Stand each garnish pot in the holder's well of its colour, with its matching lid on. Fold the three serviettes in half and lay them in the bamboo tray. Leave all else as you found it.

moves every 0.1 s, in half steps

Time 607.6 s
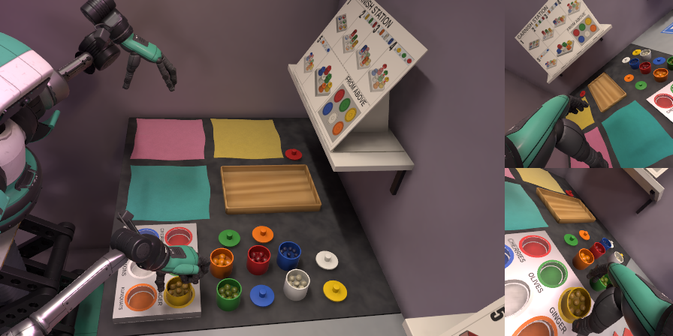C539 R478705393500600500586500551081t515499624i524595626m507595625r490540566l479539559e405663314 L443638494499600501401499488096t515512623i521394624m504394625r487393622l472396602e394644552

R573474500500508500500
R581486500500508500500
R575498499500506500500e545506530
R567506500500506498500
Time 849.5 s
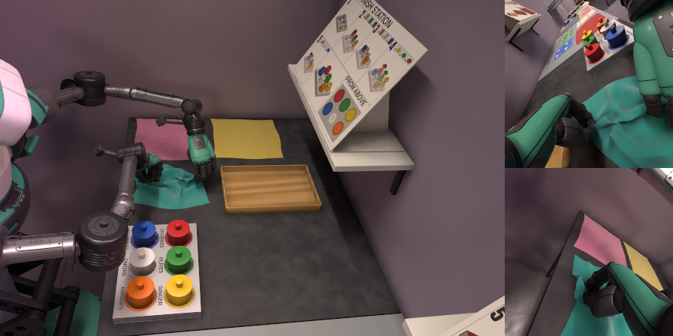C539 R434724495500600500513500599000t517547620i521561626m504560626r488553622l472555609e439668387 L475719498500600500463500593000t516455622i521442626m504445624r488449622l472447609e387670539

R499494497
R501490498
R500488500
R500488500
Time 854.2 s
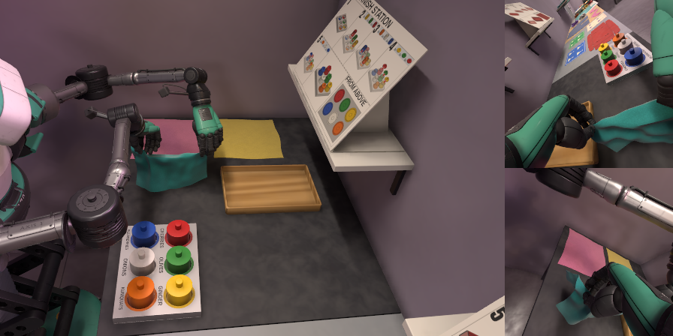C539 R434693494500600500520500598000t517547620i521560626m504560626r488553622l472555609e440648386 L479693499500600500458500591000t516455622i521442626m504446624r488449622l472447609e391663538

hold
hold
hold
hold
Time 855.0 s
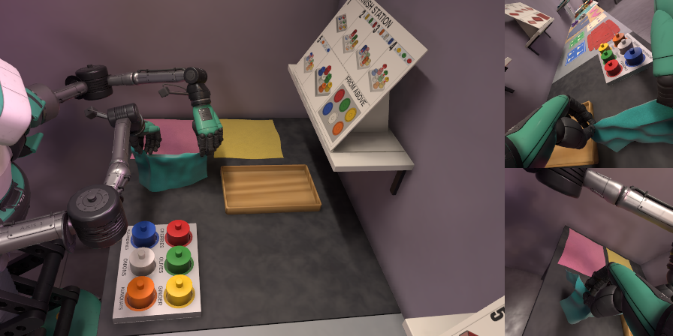C539 R434693494500600500520500598000t517547620i521560626m504560626r488553622l472555609e440648386 L479693499500600500458500591000t516455622i521442626m504446624r488449622l472447609e391663538

hold
hold
hold
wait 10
R508498495500504500500 L508496498500498500500
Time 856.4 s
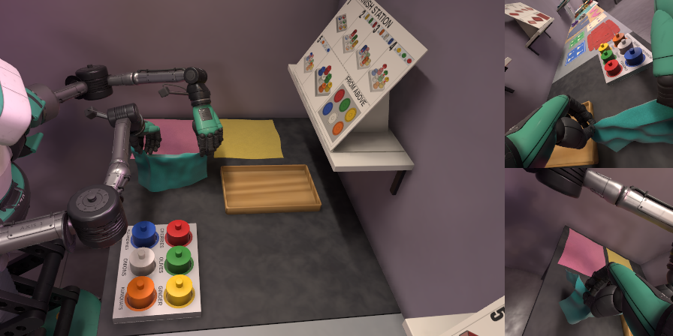C539 R435693494500600500520500598000t517547620i521560626m504560626r488553622l472555609e440648386 L479693499500600500458500591000t516455622i521442626m504446624r488449622l472447609e391663538

R516494493503508499500 L518494494498494499500
R527492491503512499500 L530490490495490497500e516494493
R533490488503514499500 L535488489493488496500
R537488485503516499500 L538488488493486496500
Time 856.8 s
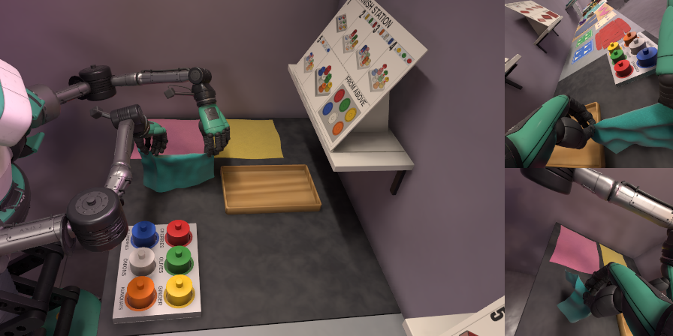C539 R441692492501600502529498596000t517547620i521560626m504560626r488553622l472555609e441648383 L485691497502600496452504587000t516455622i521442626m504446624r488449622l472447609e395663536

R536486487504516498500 L540488489493486496500
R534488486504516498500 L538488488493486496500
R534490486503516499500 L538488488493486496500
R534490486503516499500 L538490488494488494500
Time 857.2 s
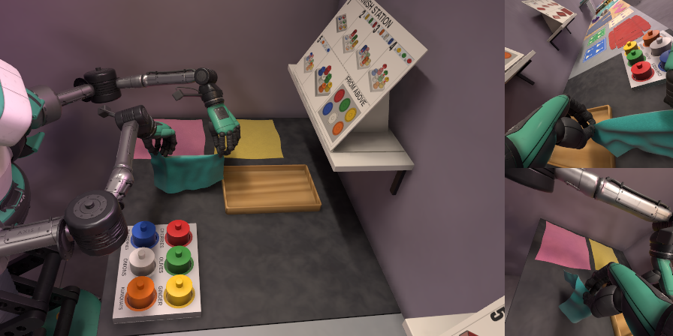C539 R448689489502600504540495592000t517547620i521560626m504560626r488553622l472555609e442646380 L493689494505600492443510582000t516455622i521443626m504446624r488449622l472447609e399663533

R536488487504516498500m500493497 L537490490494488494500
R527490491504512498500 L530490493496490495500
R519494493501508498500 L520492494498492496500
R509496496500506500500 L511496497
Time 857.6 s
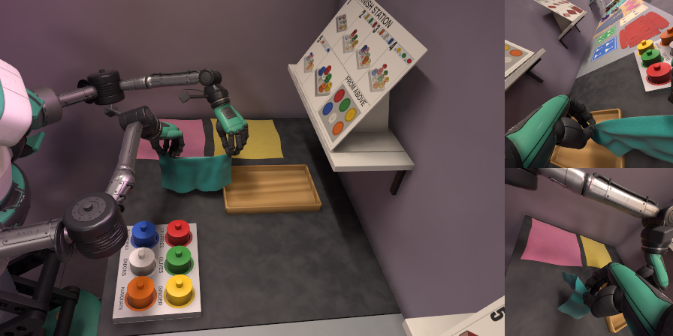C539 R453688487503600506547493588000t517547620i521560626m504560626r487554622l472555609e442645377 L499688492508599489438513578000t516455622i521443626m504446624r488449622l472447609e402663531

hold
R498498499500500500500
R498500499
hold
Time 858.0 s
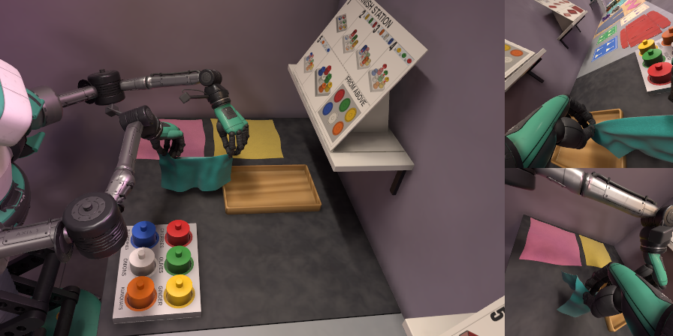C539 R453688487503600506547493588000t517547620i521560626m504560626r487554622l472555609e442645377 L499688492508599490438513578000t516455622i521443626m504446624r488449622l472447609e403663531

hold
hold
hold
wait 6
B502502500
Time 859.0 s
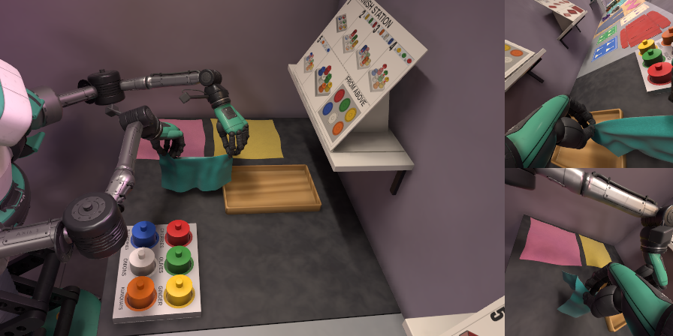C539 R453688487503600506547493588000t517547620i521560626m504560626r487554622l472555609e442645377 L499688492508599490438513578000t516455622i521443626m504446624r488449622l472447609e403663531

B507508500
B516518500
B523526501
B528531501
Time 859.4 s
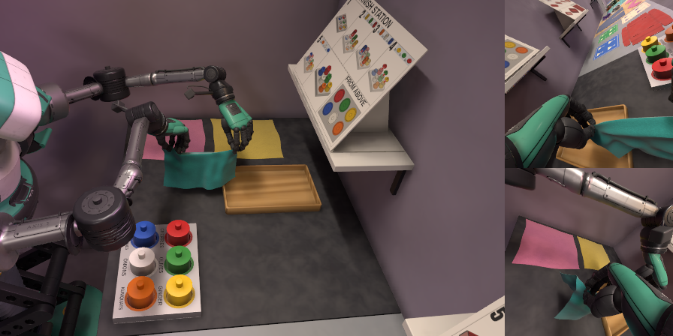C539 R458687493504600506547493588000t517547620i521560626m504560626r487554622l472555609e447645384 L504687499509599490438513578000t516455622i521443626m504446624r488449622l472447609e407663538

B529532501
B526530500
B520524500
B512514500
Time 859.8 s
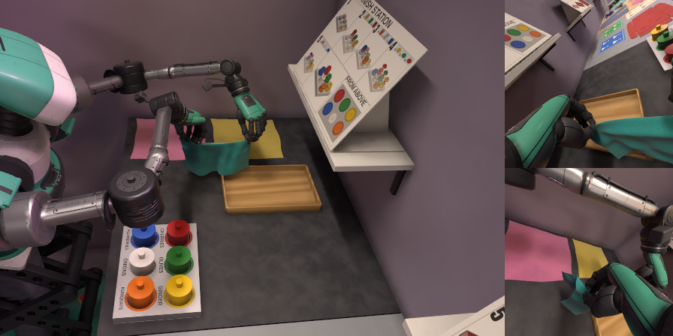C539 R468688508503600506547494588000t517547620i521560626m504560626r487554622l472555609e456645398 L514688513508599489438513578000t516455622i521443626m504446624r488449622l472447609e416663551

B507505501
B508501500
B515500500
B522500500
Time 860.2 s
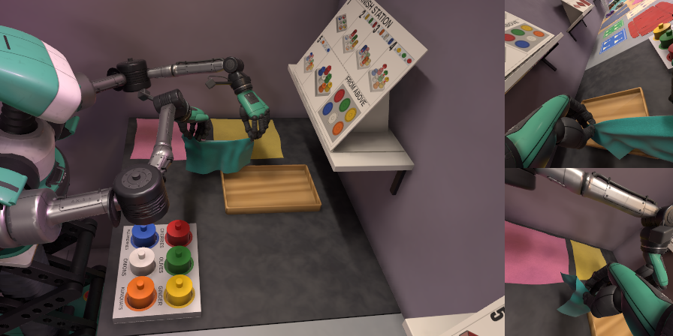C539 R470687509504600506547493588000t517547620i521560626m504560626r487554622l472555609e460645400 L516687514509599490438514578000t516455622i521443626m504446624r488449622l472447609e420663553

B527500500
B530500500
B529500500
B525500500
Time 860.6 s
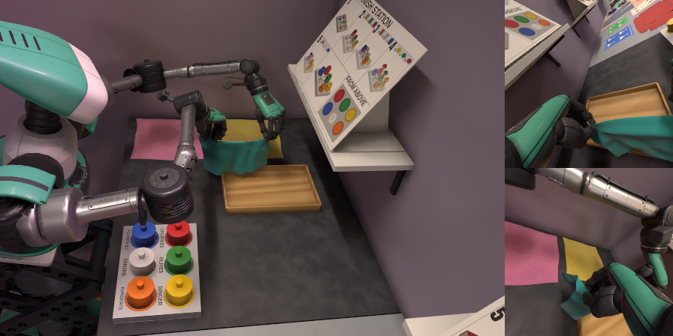C539 R483688511503600506547493588000t517547620i521560626m504560626r487554622l472555609e472645401 L529688516508599490438513577000t516455622i521443626m504446624r488449622l472447609e432663555

B519500499
B512500500
hold
hold
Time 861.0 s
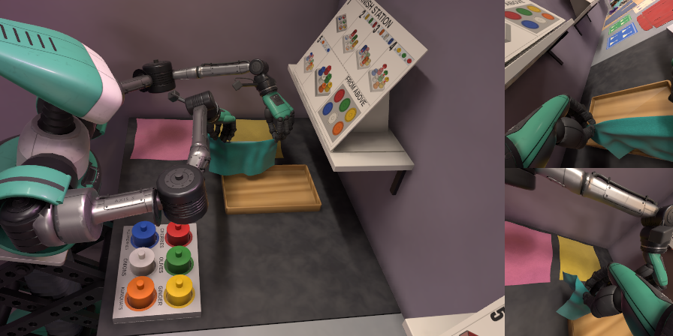C539 R489688512503600506547493588000t517547620i521560626m504560626r487554622l472555609e477645402 L535688517508599489438513578000t516455622i521443626m504446624r488449622l472447609e437663555

hold
L498498499
hold
hold
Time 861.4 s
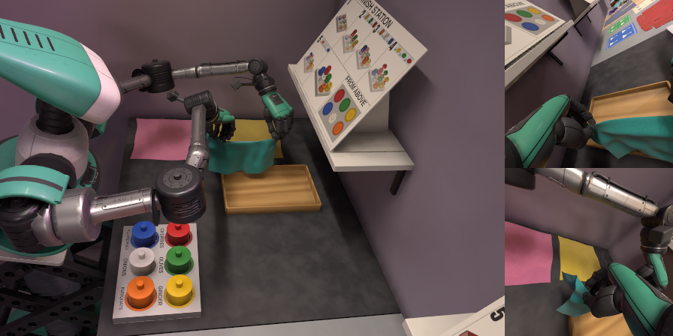C539 R488688511503600506547493588000t517547620i521560626m504560626r487554622l472555609e477645402 L534688517508599490438513578000t516455622i521443626m504446624r488449622l472447609e437663555

hold
hold
hold
hold
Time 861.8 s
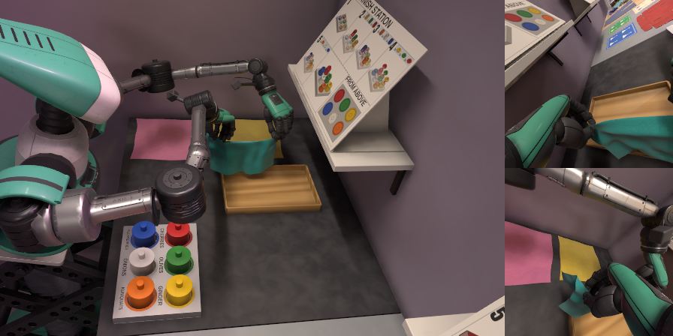C539 R488688511503600506547493588000t517547620i521560626m504560626r487554622l472555609e477645402 L534688517508599490438513578000t516455622i521443626m504446624r488449622l472447609e437663555

hold
hold
hold
hold
hold
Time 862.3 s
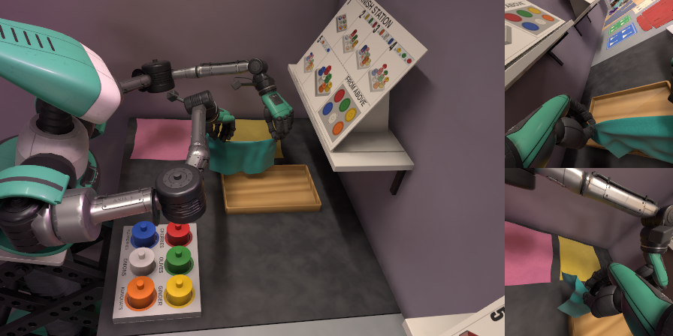C539 R488688511503600506547493588000t517547620i521560626m504560626r487554622l472555609e477645402 L534688517508599490438513578000t516455622i521443626m504446624r488449622l472447609e437663555

hold
hold
hold
hold
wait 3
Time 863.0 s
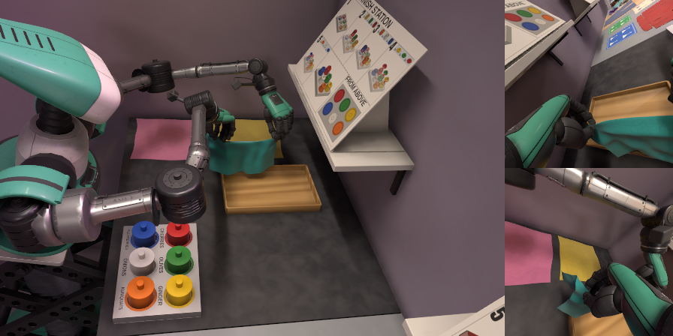C539 R488688511503600506547493588000t517547620i521560626m504560626r487554622l472555609e477645402 L534688517508599490438513578000t516455622i521443626m504446624r488449622l472447609e437663555

hold
hold
hold
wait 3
R507496500504500498500 L504498500495500497500
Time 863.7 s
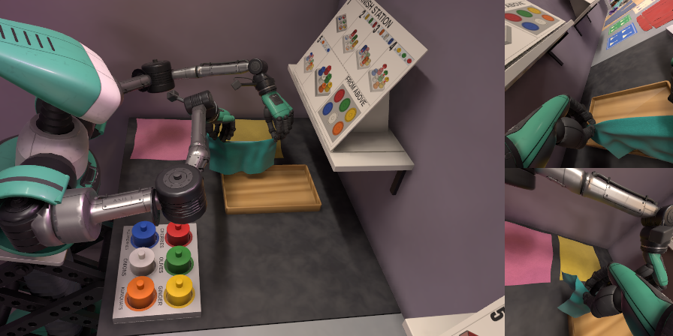C539 R488688511503600506547493588000t517547620i521560626m504560626r487554622l472555609e477645402 L534688517508599490438513578000t516455622i521443626m504446624r488449622l472447609e437663555

R514492499508500495500 L510498504491498492500
R522490499513500494500 L514500504487498487500
R527490498516500493500 L518500504485498486500
R532490498516502493500 L523500505483498485500
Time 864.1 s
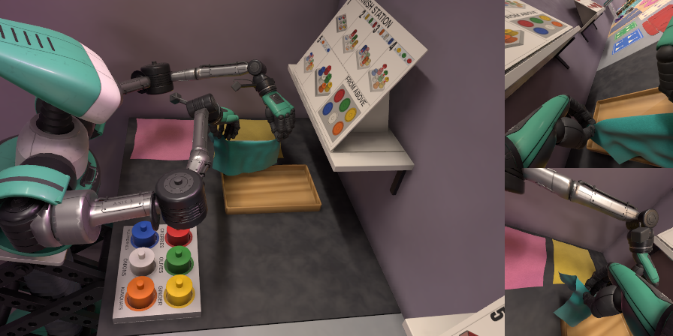C539 R493686512507599514547484587000t517547620i521560626m504559626r488553622l472555609e478646398 L537687517516597481439525575000t516455622i521443626m504446624r488449622l472447609e436666556

R532492498514502492500 L524500503483498485500
R534496498512500491500 L524502503483498485500
R534500498511500493500 L525500501485496486500
R537502497510500495500 L528502501484496488500
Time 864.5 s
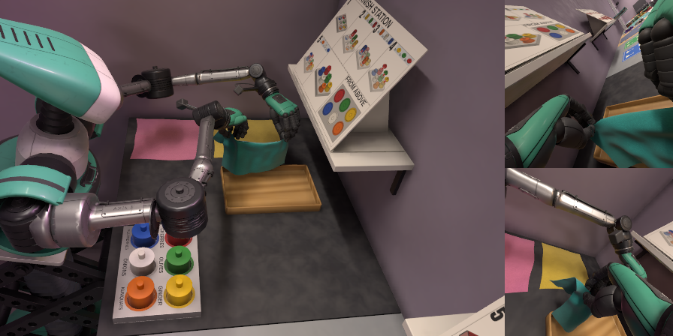C539 R500685512513596523546474585000t517547620i521560626m504559626r488553622l472555609e479649395 L543687517526592470441540570000t516455622i521443626m504446624r488449622l472447609e437669555

R540504496510500495500 L531502503486498489500
R538506495509500496500 L536506503487498487500
R534508495508500495500 L537508501487498487500
R523510493 L534512498488498488500
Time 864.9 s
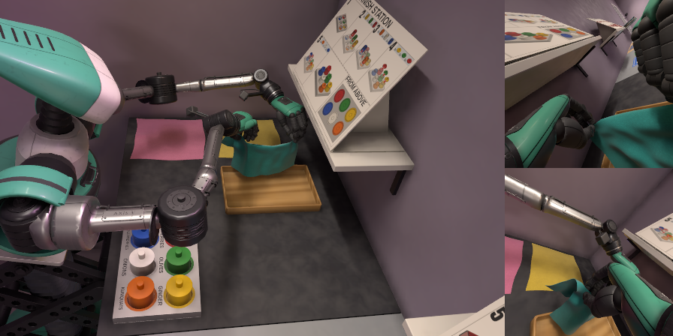C539 R508686511516594529545467583000t517547620i521560626m504559626r488553622l472555609e479652392 L551688517534586461443552564000t516455622i521443626m504446624r488449622l472447609e441673550

R512512491503500499500 L531510496490498489500
R506518487 L520512491
R502524482499500502500 L510516487500500500500
R501528479496500502500 L505520480505500503500
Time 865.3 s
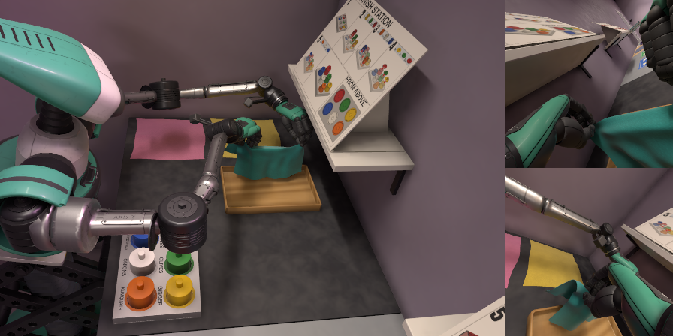C539 R510690508516594530545466583000t517547620i521560626m504559626r487554622l472555609e479654390 L555691515537582458445557562000t516455622i521443626m504446624r488449622l472447609e444675546

R501530479494500501500 L507522474507500507500
R501530479494500501500 L506526471507500507500
R502526478496500502500 L505522473507500507500
R500524477496500502500 L504524474507498507500e505496496
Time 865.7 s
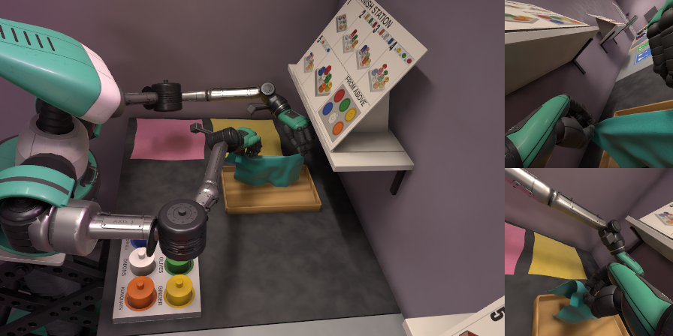C539 R510696504515595527545470584000t517547620i521560626m504559626r487554622l472555609e479656387 L556696510533586462443551565000t516455622i521443626m504445624r488449622l472447609e446675544

R500524477496500502500 L505520473509498505500e508494495
R503524476496500502500 L503522472509500505500e507496493
R503522476496500502500 L502520473506500506500
R503516480496500502500 L503518480504500505500
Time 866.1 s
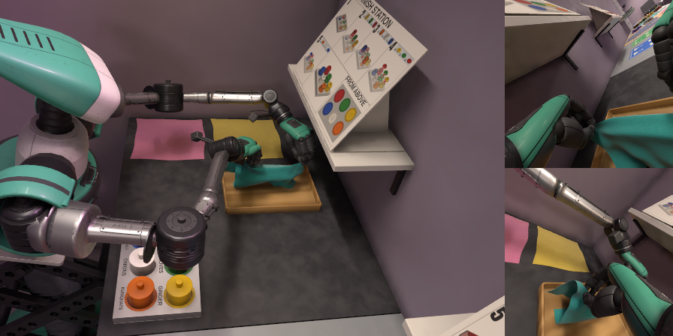C539 R511701499513596524546473585000t517547620i521560626m504560626r487554622l472555609e479657383 L557701504529590467440544567000t516455622i521443626m504445624r488449622l472447609e447675543

R501510487 L504510486503500502500
R500504493 L502504492
L499500497502500501500
hold
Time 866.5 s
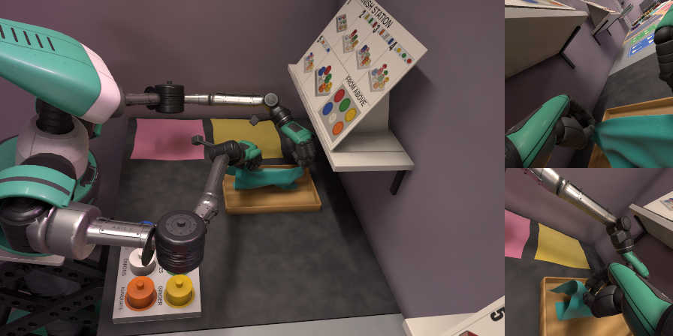C539 R511703497512596523546474585000t517547620i521560626m504560626r487554622l472555609e479658382 L557703503528591468440542568000t516455622i521443626m504445624r488449622l472447609e448675542

hold
L500500500
hold
hold
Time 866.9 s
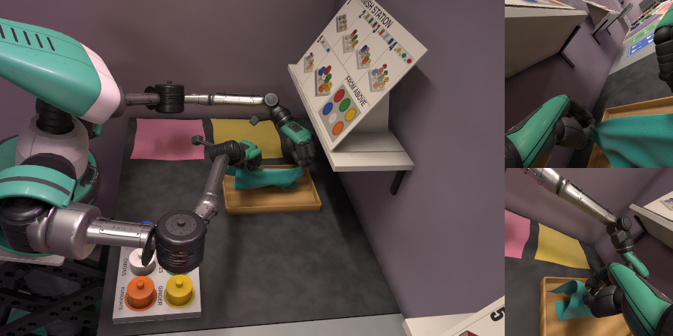C539 R511703497512596523546474585000t517547620i521560626m504560626r487554622l472555609e479658382 L557703503528591469440542568000t516455622i521443626m504445624r488449622l472447609e448675542

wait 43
R499504494 L501502494
R500508488497500501500 L503508488502500501500
R502514482496500502500 L503514480504500505500
R502516478496500502500 L504516479506500506500
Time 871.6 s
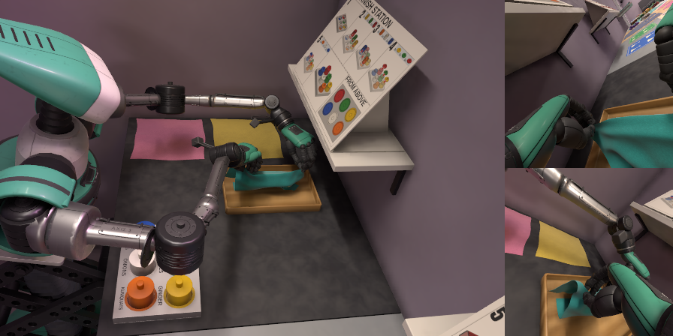C539 R512704495512597522546475585000t517547620i521560626m504560626r487554622l472555609e479658380 L557705500527592470439540568000t516455622i521443626m504445624r488449622l472447609e449675541

R500520477 L503516476507500504500
R502518478497500501500 L504518474505500503500
R502518478496500502500 L504518474504500505500
R502518478496500502500 L505518477504500505500
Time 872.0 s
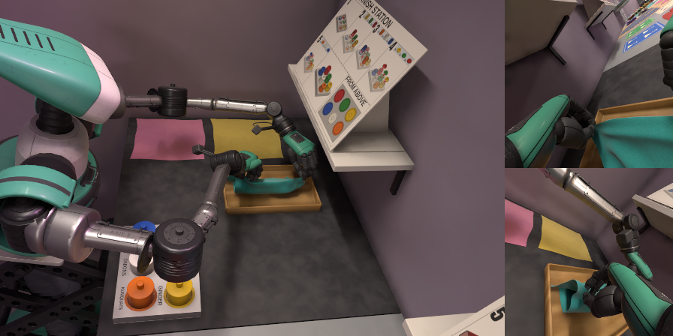C539 R512708490511597520546478586000t517547620i521560626m504560626r487554622l472555609e479659377 L558709496523593473438536570000t516455622i521443626m504445624r488449622l472447609e451675538

R503520476 L503518476507500504500
R502518478497500501500 L503518476507498504500
R502518478 L503518476505500503500
R502520478496500502500 L505520477504500505500
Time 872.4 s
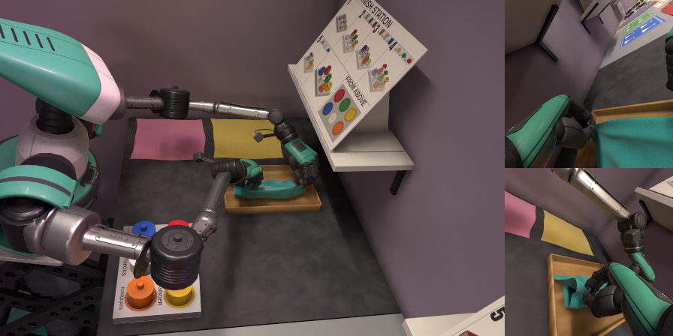C539 R513712485510598518546479586000t517547620i521560626m504559626r487554622l472555609e478661373 L559713491520595477437531571000t516455622i521443626m504445624r488449622l472447609e453675535

R502520478 L505520477506500506500
R502520478 L505518477507500504500
R502520478497500501500 L504520479507500504500
R501518479 L504520479504500505500
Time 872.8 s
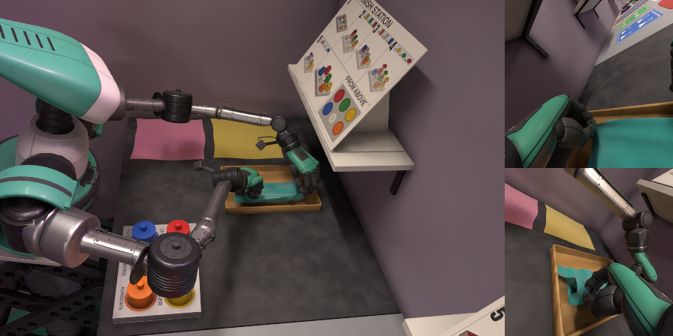C539 R513717481509598516546481587000t517547621i521560626m504559626r487554622l472555609e477662370 L559717486517597481436525573000t516455622i521443626m504445624r488449622l472447609e456675530

R502514482 L503514483503500502500
R501512487 L503510488503500502500
R499506494499500502500 L501504494
hold
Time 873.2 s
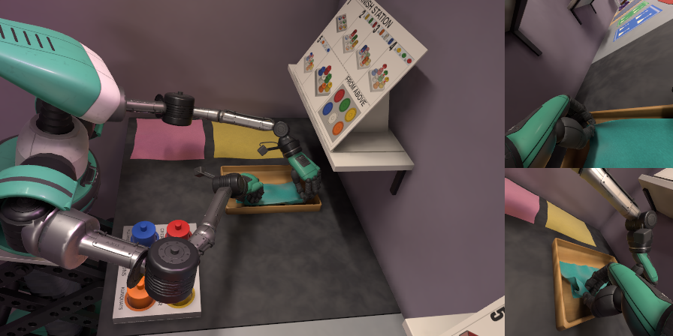C539 R513720478508598516546482587000t517547621i521560626m504560626r487554622l472555609e477663368 L560720483515597483436522573000t516455622i521443626m504445624r488449622l472447609e457675528

hold
hold
Rt500507497i499488496m500495497r500500499l500501500 L500500500t501489496i499511496m500503499r500499500l500499500
Rt499497501i499495498m500499499r500505500l500506500 Lt500501499i499503498m500497500r500493500l499494500
Rt499485503i500503499m500505499r500509500l500508500 Lt499513502i500494500m500491501r500485501l500488500
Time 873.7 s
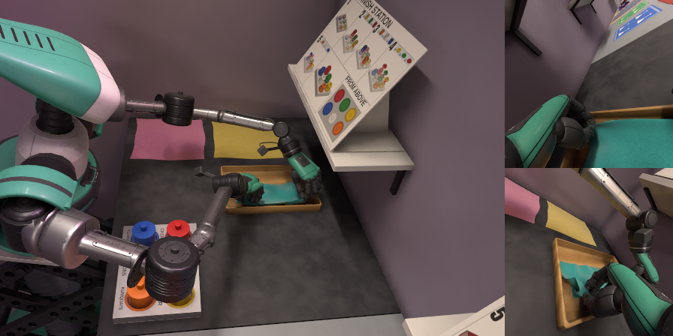C539 R513720478508598515546483587000t516545621i521559625m504560625r487557622l472558609e477663369 L560720484515597483436522573000t516456622i521442625m504444625r488446622l472444609e457675528

Rt499481504i500507500m501506500r500509500l500511500 Lt499518503i500491500m500489501r500489500l500487500
Rt499483503i500509501m500507500r500508500 Lt499517503m500491501r500491500l501490500
Rt499492501m500503500l501506500 Lt500509501m500496500r500496499l500494500
Ri500501500m500501500 Lt500503500l500497500
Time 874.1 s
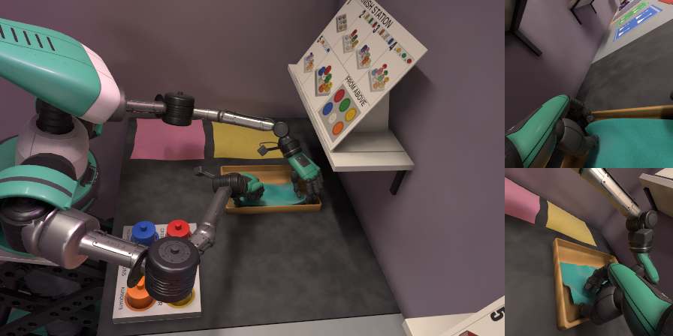C539 R513720478508598515546483587024t515527624i521567625m504567625r487566622l472568609e477663369 L560720483515597483436522573024t515473625i521434626m504434625r488434622l472432609e457675527

hold
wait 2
R501496498 L500496500
R500494500r500501500 L500494500r500499500
R500488500 L498488499
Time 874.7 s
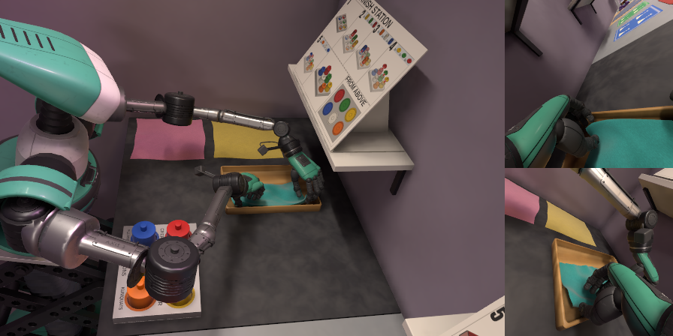C539 R513719478508598515547483587024t515527624i521566625m504567625r487567622l473569609e477662368 L560719483515597483436522573025t515473624i521434626m504434625r488433621l472431609e457675527

R497484501t500499500i500501500m500501500r500501500l500501500 L497484501498500499500t500501500i500499500m500499500r500499500l500499500
R498478499 L496478502r500499500
R497476498t500498500i500502500m500502500r500502500l500502500 L493476503498500496500t500502500i500498500m500498500r500498500l500498500e492490521
R490470496501502498500 L489470510494500494500m500498500
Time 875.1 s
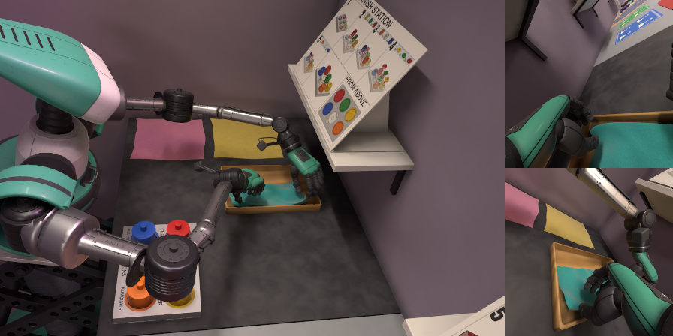C539 R513714478508598515547483587027t515526624i521568625m504568625r487569622l473570609e477661368 L559715484517597482436525573028t515475624i521432626m504432625r488431621l472430609e456673530

R480462497501504498500t500497500i500503500m500503500r500503500l500503500 L485464517493500493500t500502500i500498500m500498500r500498500l500498500
R471454494503506499500l500503500 L478458524491500492500t500502500i500497500m500497500r500498500l500497500
R465450492503506499500t500498500i500502500m500502500r500502500 L473454528487500490500m500498500r500498500
R469458493504506498500t500498500i500502500m500502500r500502500l500502500 L476460528489500491500t500502500m500498500r500498500l500498500
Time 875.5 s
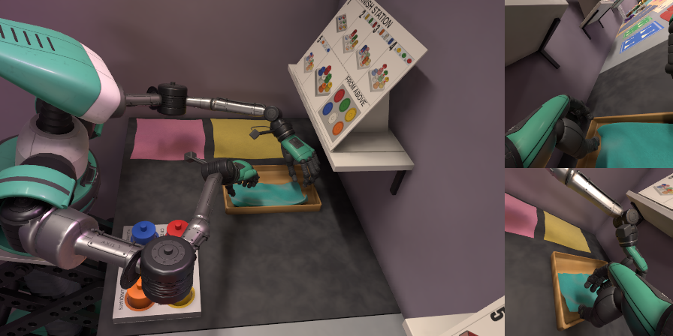C539 R507705476510598517550480584032t515523624i521571625m504571625r487571622l473573609e476657364 L555706489523594475438534570032t515477624i521429626m504429625r488429621l472427609e450674539

R476468497 L483468520493500493500
R488484497 L491486511495500497500m500499500r500499500
hold
L500500500
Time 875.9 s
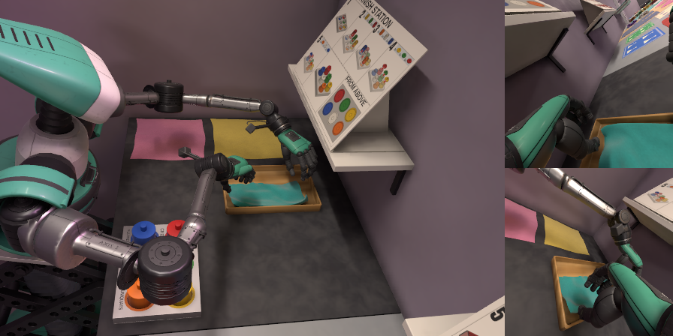C539 R505702476511598518551479584034t514522624i521572625m504572625r487572622l473574609e475656363 L553703491525593472438538569034t515478624i521429626m504428625r487428621l472426609e447674543

hold
R498498496t501499500l500501500 L497498501t500502500i500498500m500498500r500498500l500498500
R491488488499502502500 L491498511502494501500t500503500i500497500l500497500
R482474475496506502500t500498500i500502500m500502500r500502500l500502500 L484498523502488501500
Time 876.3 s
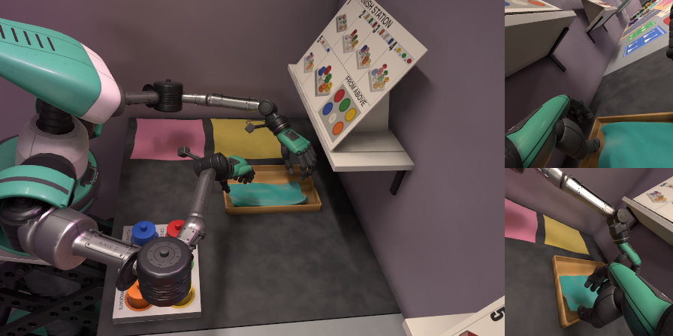C539 R504701474510598517552480583035t515521624i521572625m504572625r487573622l473575609e475655362 L552703492525593473436537568038t514480624i521427626m504427625r487426622l472424610e446674544

R473462460493508503500 L476498535502484501500t501505500i500495500m500495500r500495500l501495500
R469456448493508503500t500498500i500502500m500502500r500502500l500502500 L469498542502480501500t501502500i500498500m500498500r500498500l501498500
R464462440492506505500 L466498547502476504500t500507500i500494500m500493500r500493500l500494500e453480546
R463470438492506505500t500498500i500502500m500502500r500502500l500502500 L466498547502476504500t500502500i500499500m500499500r500499500l500499500
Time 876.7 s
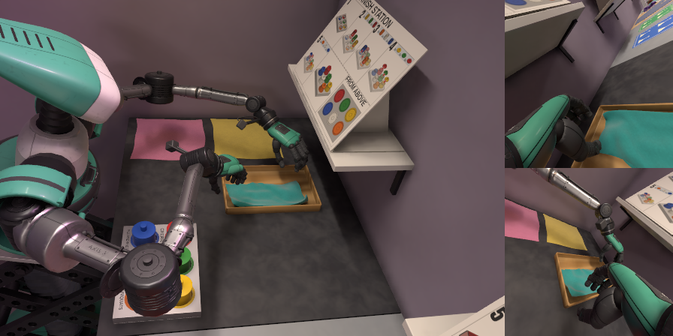C539 R497693463509599512556485581039t515520624i521574625m504574625r487575622l473577609e471651354 L546703502527594479426535558048t515485624i521422626m504421626r487421622l472419610e438672553

R464476436492506505500 L466498547502476504500t500507500i500494500m500494500r500494500l500494500
R463482435494506506500t500498500i500502500m500502500r500502500l500502500 L467500546502476504500t500501500i500499500m500499500r500499500l500499500
R462486432495506504500e459488444 L467498546501476503500t500507500i500493500m500493500r500493500l500494500
R462490432495506504500t500498500i500501500m500501500e455488444 L467496546501478503500t500501500i499498500m500498500r500498500l500499500
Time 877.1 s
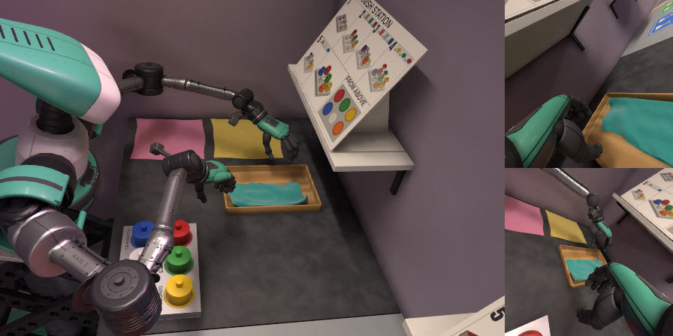C539 R489690450507599509561489579043t515518624i521576625m504576625r487577622l473579610e464648343 L540703512529595485416533544058t515489624i522417626m504417626r487416622l472414610e428669560

R470492442495504504500t500499500 L474498538502482504500t500507500i499493500m500494500r500493500l500494499
R479496459496502502500 L482498526501488503500t500508500i500492500m500492500r500492500l500493498
R489500479 L490502513502494501500l500494498
R497500493 Ll500497499
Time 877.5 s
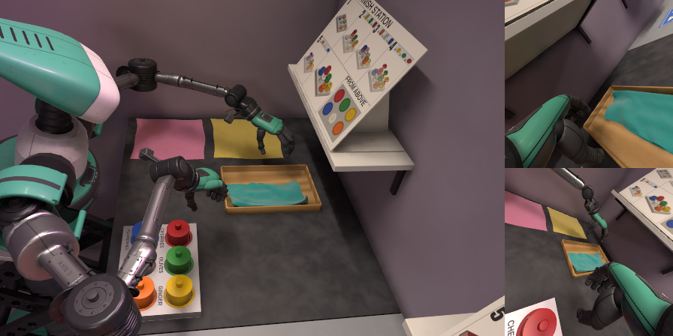C539 R485689442506600507562491578044t515517624i521577625m504577625r487577622l472579610e457648335 L536703516529595488413531538073t515497625i521409626m504409626r487408622l472408608e423667563

hold
hold
B499500500
B490500500
B475500500
